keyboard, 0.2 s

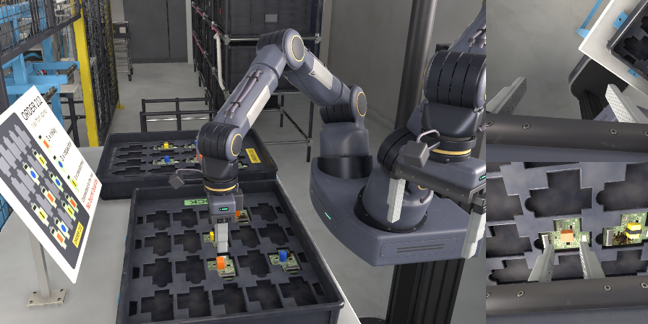R -42 527 823, 0 100 0, -16 0 99, 34. L 277 349 579, 0 100 1, -61 0 79, 110. Base. Camera 624, 0 39 92, 100 -1 0

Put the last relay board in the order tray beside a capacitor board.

R> f1 w1
